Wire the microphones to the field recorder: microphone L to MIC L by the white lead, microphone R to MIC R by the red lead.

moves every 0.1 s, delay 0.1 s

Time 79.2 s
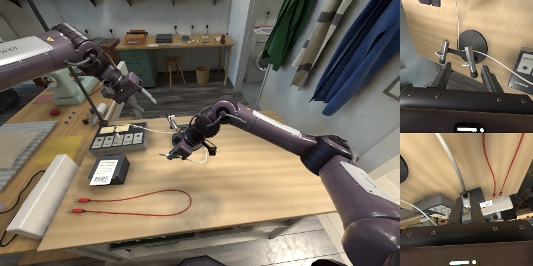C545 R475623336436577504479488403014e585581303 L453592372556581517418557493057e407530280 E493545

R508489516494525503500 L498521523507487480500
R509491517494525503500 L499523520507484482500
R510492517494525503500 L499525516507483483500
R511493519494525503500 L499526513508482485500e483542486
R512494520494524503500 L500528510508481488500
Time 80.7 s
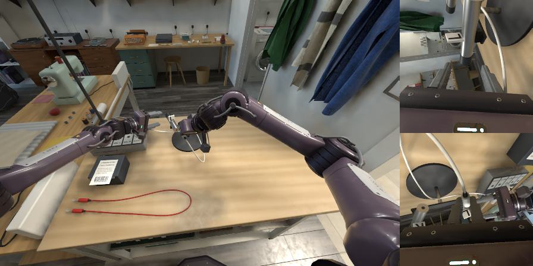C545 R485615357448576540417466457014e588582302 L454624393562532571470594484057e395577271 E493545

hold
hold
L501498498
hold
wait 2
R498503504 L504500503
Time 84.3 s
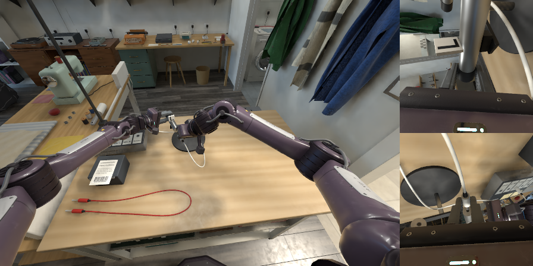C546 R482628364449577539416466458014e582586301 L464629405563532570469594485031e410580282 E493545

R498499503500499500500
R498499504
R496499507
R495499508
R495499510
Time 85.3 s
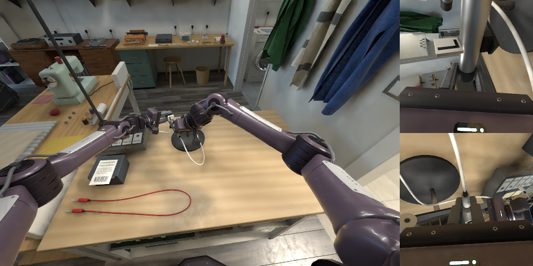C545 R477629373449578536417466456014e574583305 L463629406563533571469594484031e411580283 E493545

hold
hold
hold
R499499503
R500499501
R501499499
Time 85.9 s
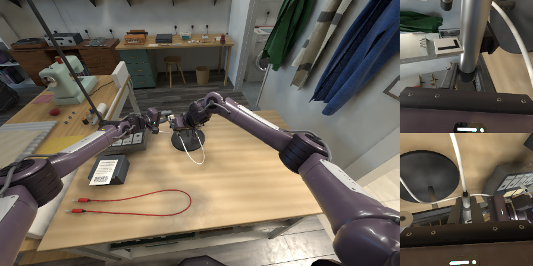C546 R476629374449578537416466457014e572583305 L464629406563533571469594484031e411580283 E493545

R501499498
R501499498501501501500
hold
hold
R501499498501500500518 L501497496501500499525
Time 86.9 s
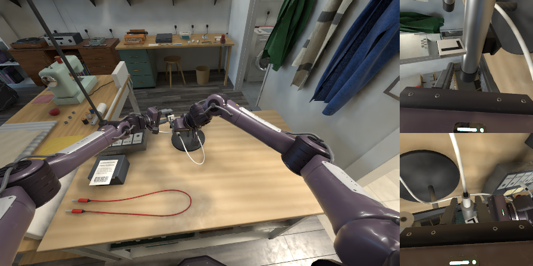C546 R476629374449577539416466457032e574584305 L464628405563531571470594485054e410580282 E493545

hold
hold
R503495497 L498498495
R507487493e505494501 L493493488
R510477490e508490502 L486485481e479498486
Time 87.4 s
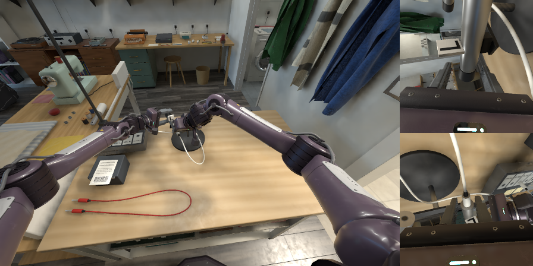C546 R478627373449577539416466457032e575583304 L463628403563531571470594485056e407580280 E493545

R510468489e508488502 L481476475
R509462490e505487503 L479470472
R509461491e504484504 L479465473
R507464493 L477471478
R506470494 L473482487
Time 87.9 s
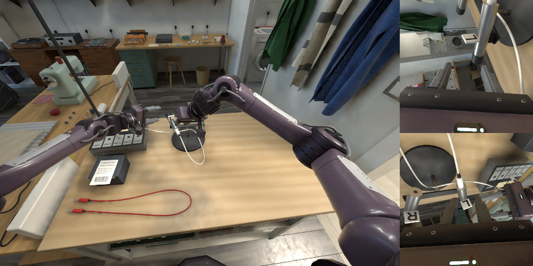C545 R482608369449577539416466457032e580576307 L451613391563531571470594485056e390574267 E493545

R505479496 L465486492
R504487497 L455481492
R502492498 L449474489
L448470488
R501499498 L450467489e491481491
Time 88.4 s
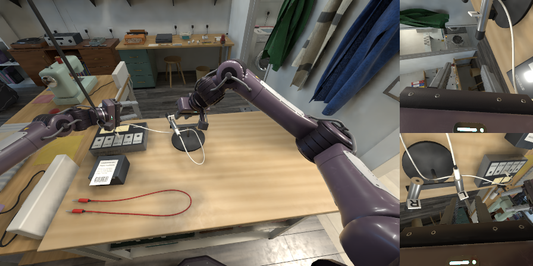C545 R484601368449577539416466457032e580573307 L426602385563531571470594485056e383568258 E493545

L451467491
L456470494501500501500
L465477497
L476486500
L488494502
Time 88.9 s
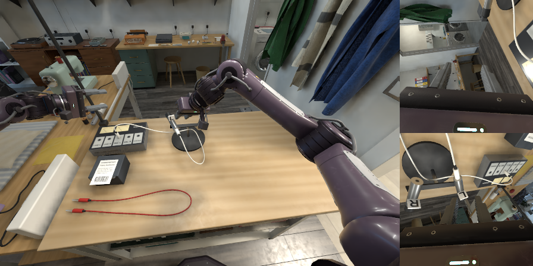C545 R484601368449577539416466457032e580573307 L404588383563531571470594486056e381560256 E493545

L497498501
L501499500
L501499499500500500500
hold
hold
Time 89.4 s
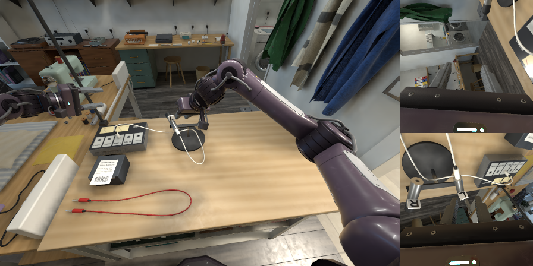C545 R484601368449577539416466457032e580573307 L402588384563531571470594486056e381560257 E493545

hold
L502499499
R502499499 L503499499
L503499499
R502499498
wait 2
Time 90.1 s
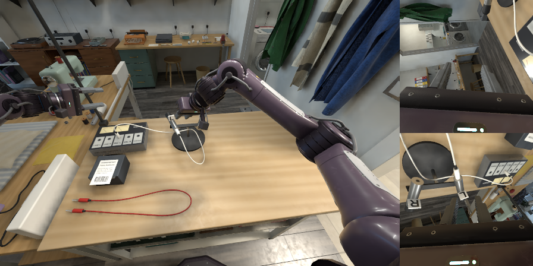C545 R484601367449577539416466457032e581573307 L403588384563531571470594486056e381560257 E493545

hold
B500494500
B500482500
B500469500
L508497499 B501459500
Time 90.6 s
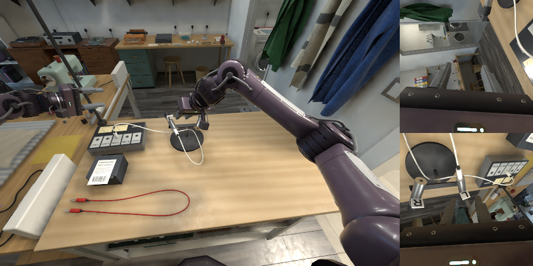C545 R485601368450577539416467457032e582573307 L404589384563531571470594486056e382560257 E493545

B501449500
B501442500
B501439500
B501438500
B500438501
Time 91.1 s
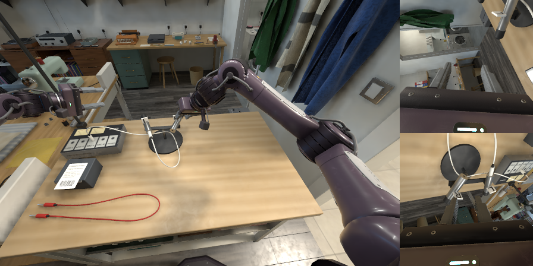C545 R484601367449577539416466457032e577573306 L403588384563531571469594486056e378560256 E493545

B500442501
B501447500
B501456499
B500466500
B500478500
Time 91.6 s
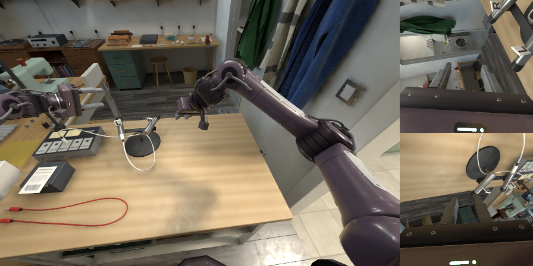C546 R484601367449577539416466457032e577573307 L402588384563531571469594486056e378560256 E493545

B500490500
hold
hold
hold
hold
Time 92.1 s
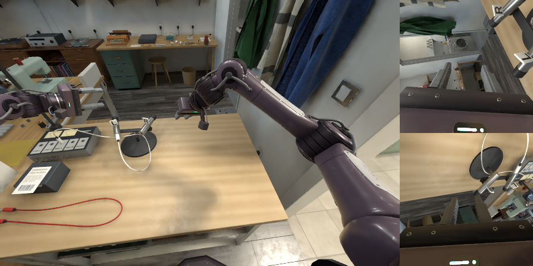C545 R484601367449577539416467457032e581573307 L402588384563531571470594486056e382560257 E493545

hold
hold
hold
hold
hold
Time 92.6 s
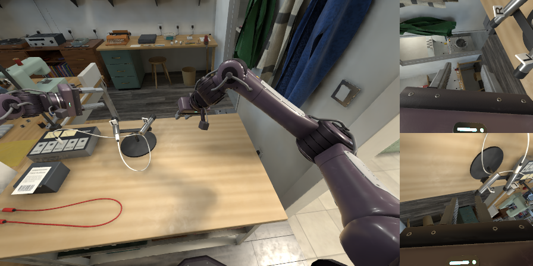C545 R484601367449577539416466457032e580573307 L402588384563531571469594486056e381560257 E493545

L492501488499499501476
L482503477497498502500
L469509467494496502500
L461517462492493503500
L458523461490492505500
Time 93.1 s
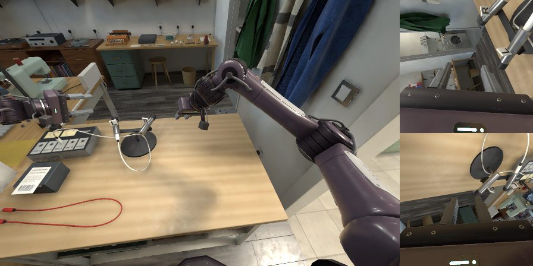C545 R484601367449577539416466457032e581573307 L389593371557539572468592476046e376559245 E493545

L459525462488492505500
L459527464486490506500
L459529464485489506500
L459529463483488507500
L458530461482487508500
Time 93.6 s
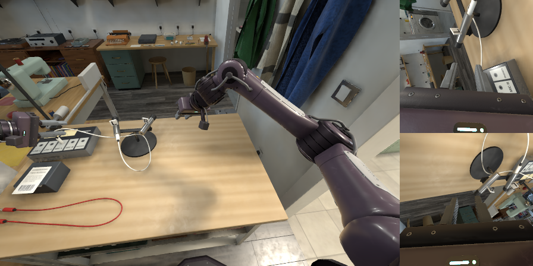C545 R484601368449577539416466457032e581573307 L365609351537564568466577446032e374557234 E493545

L460530461482487509500
L462529462481487509500e500495502
L465527462480487510500
L468524463481487510500
L470524461481487510500
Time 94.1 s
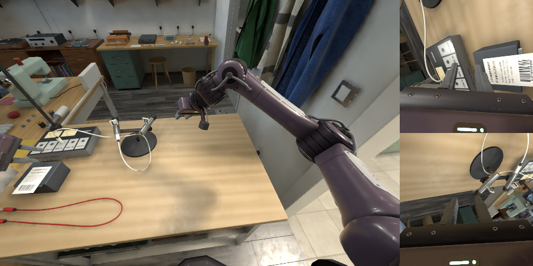C545 R484601368449577539416466457032e581573307 L344625330509588546473547416032e374556232 E493545

L471522459481487511500
L473521455482487512500
L475519451482487512500
L477517447484488511500
L479515445486490510500
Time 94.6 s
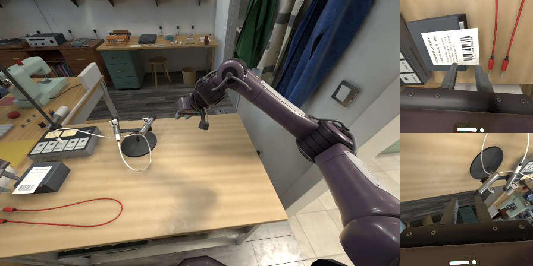C545 R484601368449577539416466457032e581573307 L329637305482598513490511401032e373557230 E493545

L482513452490493508500
L485510464494496505500
L489506477497498502500
L493503487
L497501494
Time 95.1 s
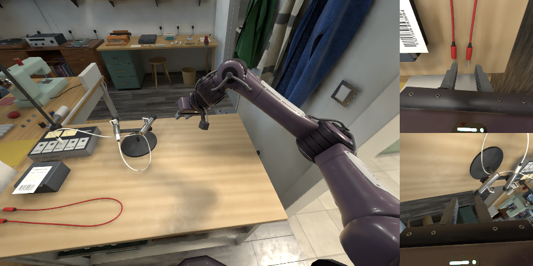C545 R484601368449577539416466457032e581573307 L321642288474597501497500400032e373557224 E493545

hold
hold
L501506499
L500515499500499500500
L499524499
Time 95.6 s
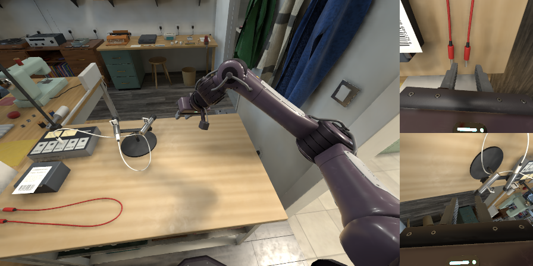C545 R484601368449577539416466457032e581573307 L320645287474597501497500400032e373558224 E493545

L499529500
L500526500501500500500
L500520499
L501512498
L501506498
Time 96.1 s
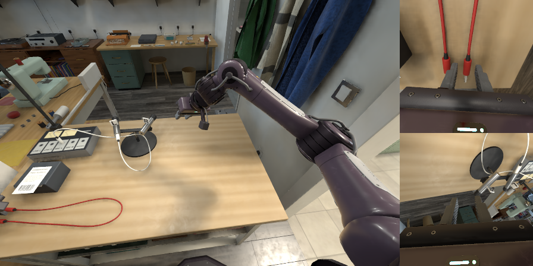C545 R484601368449577539416466457032e581573307 L320659287474597501498500400032e374561229 E493545

L501502499
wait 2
L502499499500500500468
hold
L501498499
hold
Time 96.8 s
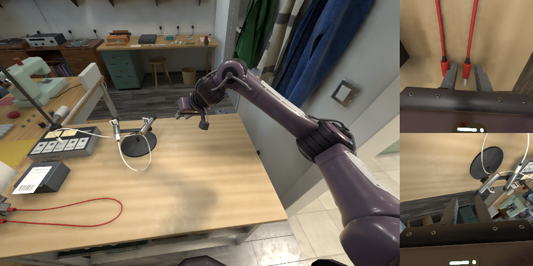C545 R484601368449577539416466457032e581573307 L320660287474597501498500400030e374561229 E493545

hold
hold
hold
hold
L498485497
L492471494
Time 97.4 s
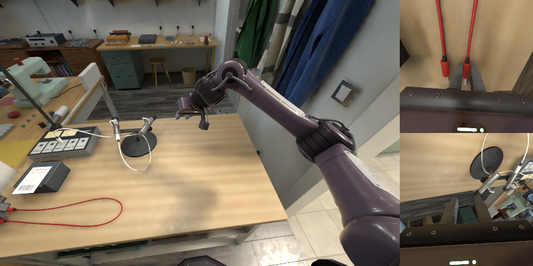C545 R484601368449577539416466457032e581573307 L320660287474597501498500400014e374561229 E493545

L482466488498503501500
L475468483495507502500
L473474483494509502500
Re497501501 L472479484494511503500e501495510
L473483485494512504500
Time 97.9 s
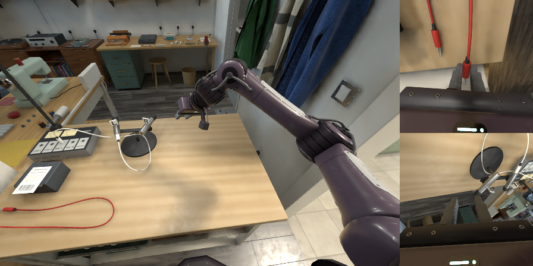C545 R484601368449577539416466457032e581573308 L307644280472596497487493401014e373558228 E493545

L474483487495513505500
L475486486494513505500
L475487487493514506500
L476488490492516507500
L477488492491517508500
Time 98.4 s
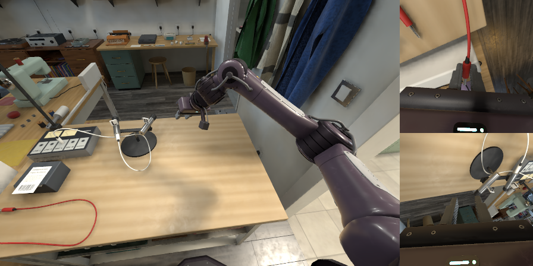C545 R484601368449577539416466457032e581573307 L292636273462592495463479410014e374556229 E493545

L479488493489519509500
L481488495488519510500
L484489497487519511500
L486490499486519511500
L489491502486518511500
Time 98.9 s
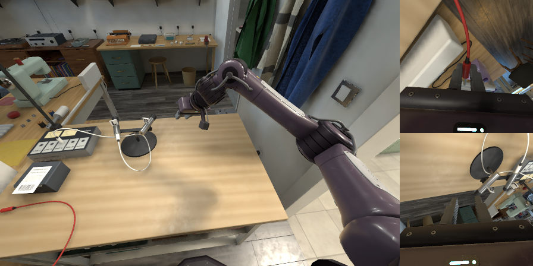C545 R485601368449577539416466457032e581573307 L282631271446584492442456432014e373556227 E493545

L492491505485517512500
L495491507484517512500
L497492508484517512500
L499493510484516512500
L501493511483515512500
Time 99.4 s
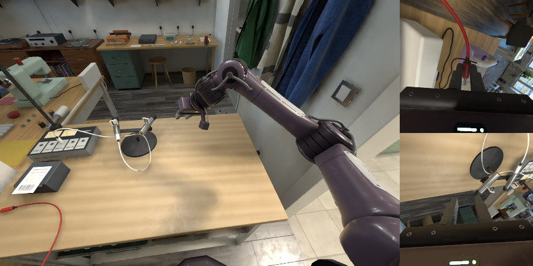C545 R485601368449577539416466457032e581573307 L277627274426567490438427471014e373557223 E493545

L503493514482515511500
L505493516482515511500
L507493518482515511500
L509494519482515511500
L511495521482514510500
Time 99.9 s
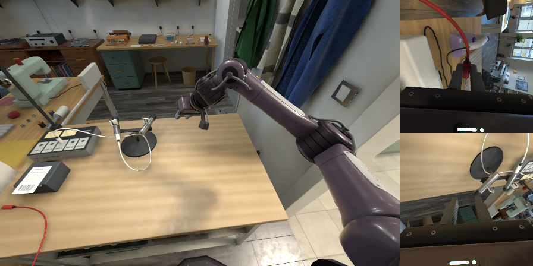C545 R484601368449577539416466457032e581573307 L278624283412547494453413515014e373558223 E493545

L513495522481513510500
L515495524481513510500
L517495526482513509500
L519496528481513508500
L521496531480513508500
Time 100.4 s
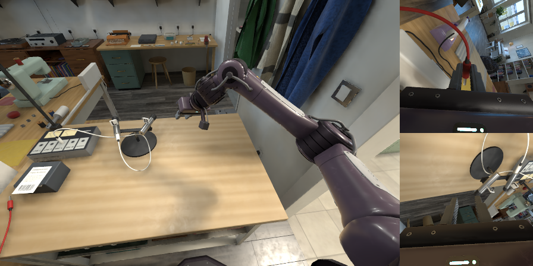C545 R484601368449577539416466457032e581573307 L285622296405530505478420555014e373558226 E493545

L525497534480513508500e503502518
L528498537479513508500
L531499540478512507500
L534498544478512506500e505502529
L538500547479512505500
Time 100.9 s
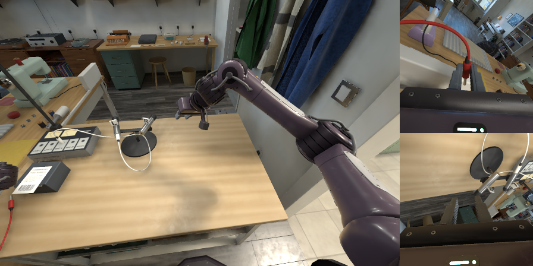C545 R484601368449577539416467457032e581573307 L298622317404521518505447585014e374558236 E493545

L540501548480511504500
L540501548481510504500
L541503548483509503500
L541503548485508502500
L542504548487508502500
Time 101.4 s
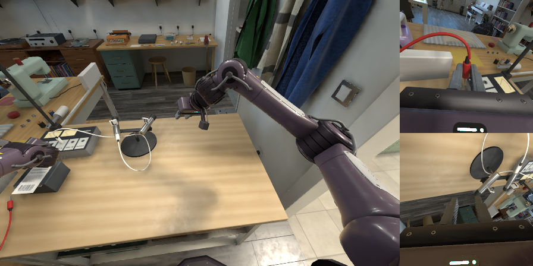C545 R484601368449577539416466457032e581573307 L319623344407522530526483595014e380560254 E493545

L542505547490507502500
L540506544493505501500
L532506534497503500500
L522506523
L513505512
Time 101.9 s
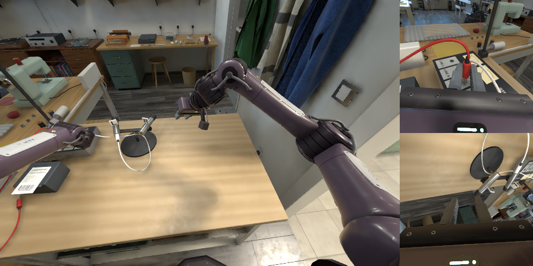C546 R484601367449577539416466457032e580573307 L341628369410526536537500593014e396567275 E493545

L507504505
hold
hold
hold
hold
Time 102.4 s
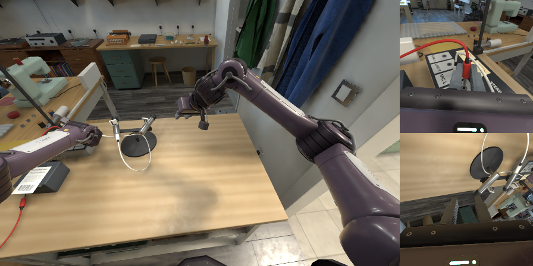C545 R484601367449577539416467457032e580573307 L343629372410526536537499593014e398568277 E493545

hold
hold
L501497499
hold
hold
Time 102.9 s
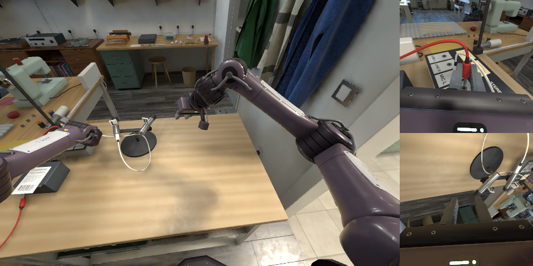C545 R484601367449577539416466457032e580573307 L343629372410526536537499593014e398568277 E493545

hold
L503501498499500501500
L503504498
L502506498499500501500
L502508498
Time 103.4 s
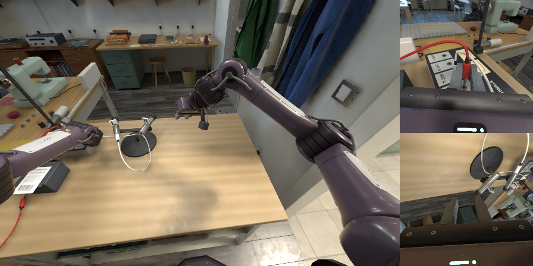C545 R484601367449577539416466457032e580573307 L343631372410525535537501593014e399570278 E493545

L502509498
L501510498
L502512498
L503513498
L503513498
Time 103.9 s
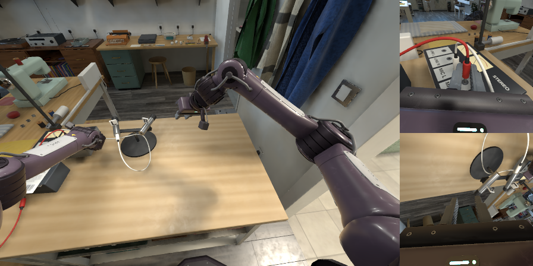C545 R484601367449577539416466457032e580573307 L343636372410524535537501593014e402574279 E493545

L503514498
L502516498
L502519498
hold
hold
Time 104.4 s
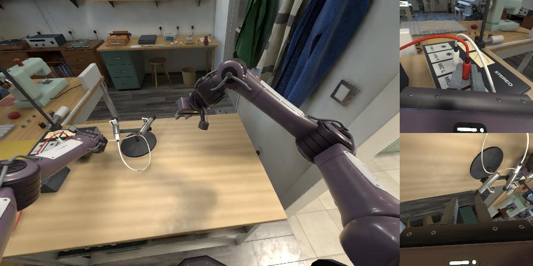C545 R484601368449577539416466457032e579573308 L342640373410525535536500593014e404577281 E493545

hold
hold
L503506497
L502502497
L502499497
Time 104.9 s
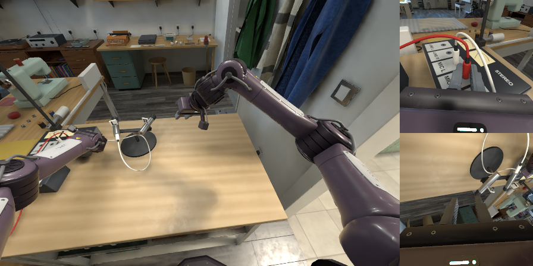C545 R484601368449577539416466457032e580573308 L342640373410526535537501593014e404576281 E493545

L502497497
hold
hold
hold
hold
L502497497500500501518
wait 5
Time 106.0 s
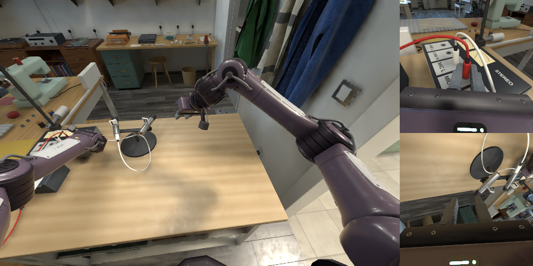C546 R484601367449577539416466457032e581573307 L343640372410526535537501593014e403575279 E493545

hold
L502497497
L502497498
L506497497
L511494494
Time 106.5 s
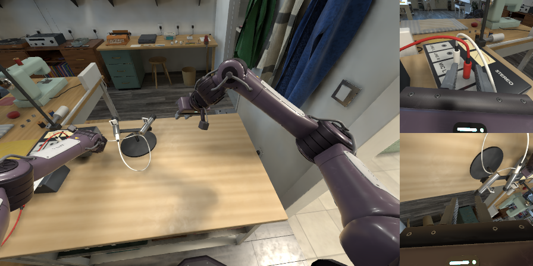C545 R484601367449577539416466457032e580573307 L344640372410525535537501593032e403575279 E493545

L515486491
L519479491501500500500
L519473491
L518468491e491486495
L516466491
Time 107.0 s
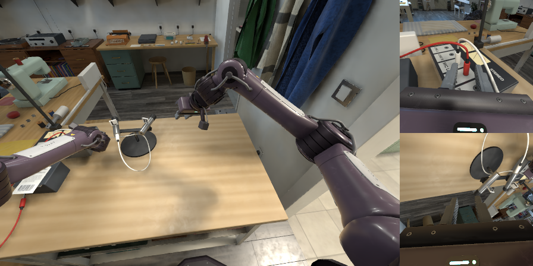C545 R484601367449577539416466457032e580573307 L351632368410525536537501593032e396569275 E493545

L515467492
L510472490500500499500
L504477487500500497500
L497478480500501494500
L493476472501502492500
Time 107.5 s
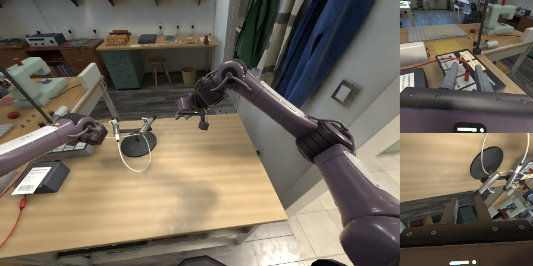C545 R484601367449577539416466457032e580573307 L357617363411527536537500593032e389564269 E493545

L489476467501502489500
L487478464501502486500
L485480462501502486500
L484480461500502488500
L485481465500502491500
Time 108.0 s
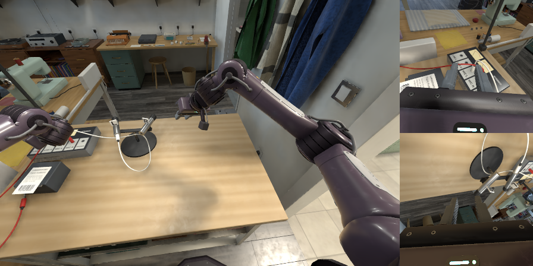C545 R484601367449577539416466457032e580573307 L351605346420545541540489591032e377559247 E493545

L488484472500501494500
L493488482
L497492489500500499500
hold
L500498497
